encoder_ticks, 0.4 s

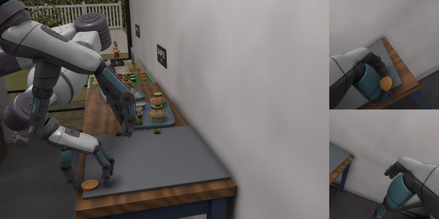R joints 114 73 -46 128 81 -98 50, 582 -329 312, 1 0 -100, 100 0 1, 119, tips 21 -14 152, 30 130 154, 6 130 155. L joints 136 23 -112 140 50 -95 127, 526 -28 33, 12 2 -99, -99 -11 -12, 59, tips 21 -18 154, 34 -97 155, 9 -98 155. Torso joints 373. Camera 679 -805 496, 7 94 -33, 100 -9 -3
3348,2877,1530,3504,2969,936,2612,119,21,-14,152,30,130,154,6,130,155,3596,2307,778,3639,2621,964,3488,59,21,-18,154,34,-97,155,9,-98,155,373

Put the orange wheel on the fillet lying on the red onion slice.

3352,2875,1531,3503,2971,933,2612,119,21,-14,152,30,130,154,6,130,155,3599,2304,766,3639,2614,969,3495,59,21,-18,154,34,-97,155,9,-98,155,371
